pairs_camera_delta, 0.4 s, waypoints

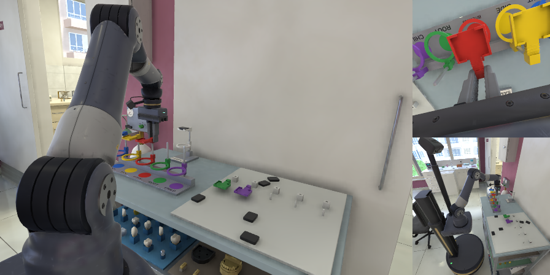R -203 4 941, -3 96 26, -84 -17 52, 13. Base. Camera 383, 4 -97 -24

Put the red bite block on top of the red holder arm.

position x=+0 y=+1 z=+0 rotation rx=+0.1 ry=+0.0 rz=+0.1 grip=+18
